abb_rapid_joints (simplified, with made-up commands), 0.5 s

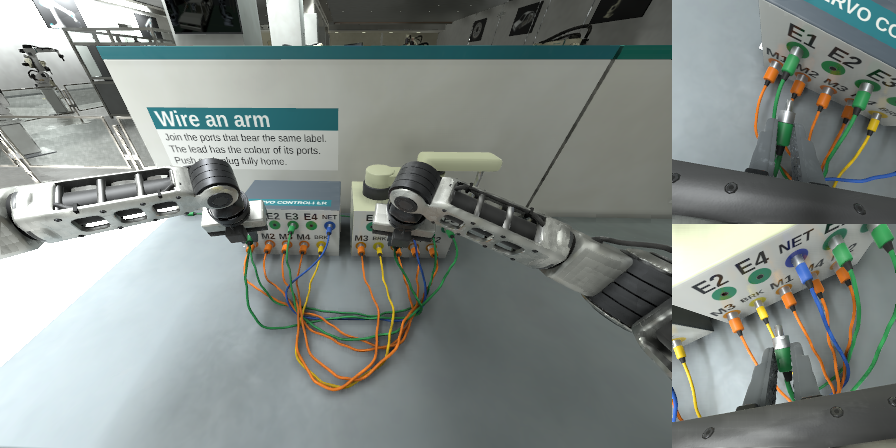R joints 70 29 -69 100 48 -97 73, 529 -117 159, 45 -9 -89, -20 -98 0, 16. L joints 88 49 -91 106 62 -79 74, 527 230 159, 45 12 -89, 25 -97 0, 15. Torso joints 460. Base. Head 3 36. Camera 127 4 498, 81 4 -59, 5 -100 0
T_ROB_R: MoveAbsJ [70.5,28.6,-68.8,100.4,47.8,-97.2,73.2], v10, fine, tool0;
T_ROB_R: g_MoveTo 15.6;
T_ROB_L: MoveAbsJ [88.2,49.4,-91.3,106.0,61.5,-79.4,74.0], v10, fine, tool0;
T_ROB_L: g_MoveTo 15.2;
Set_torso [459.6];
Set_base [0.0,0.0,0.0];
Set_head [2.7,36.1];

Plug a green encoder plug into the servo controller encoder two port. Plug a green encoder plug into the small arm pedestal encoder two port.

T_ROB_R: MoveAbsJ [71.1,20.8,-72.2,83.7,47.4,-83.4,57.3], v200, fine, tool0;
T_ROB_R: g_MoveTo 0.0;
T_ROB_L: MoveAbsJ [86.0,42.4,-93.3,92.1,63.8,-67.6,56.8], v150, fine, tool0;
T_ROB_L: g_MoveTo 0.3;
Set_torso [460.4];
Set_base [0.2,0.0,0.0];
